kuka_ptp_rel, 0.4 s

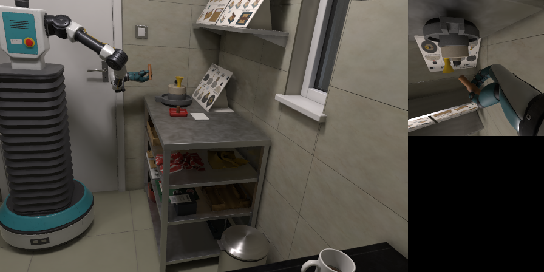R joints -42 58 97 -41 -97 -11, 163 -668 1046, -33 -76 56, 57 -63 -52, 19, tips 16 32 124, 24 66 125, 6 65 125, -10 43 55, -22 42 51. Torso joints 415. Base. Camera -1827 -476 1390, 89 -28 -36, -27 -96 8

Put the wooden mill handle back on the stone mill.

PTP_REL {A1 9.33, A2 1.00, A3 -17.60, A4 -3.60, A5 10.81, A6 16.36}
GRIP(3.4)
SET_thumb({thumb_x 1.0, thumb_y 7.9, thumb_z -5.0})
SET_index({index_x -0.7, index_y -3.2, index_z -1.2})
SET_middle({middle_x -0.8, middle_y -3.8, middle_z -1.8})
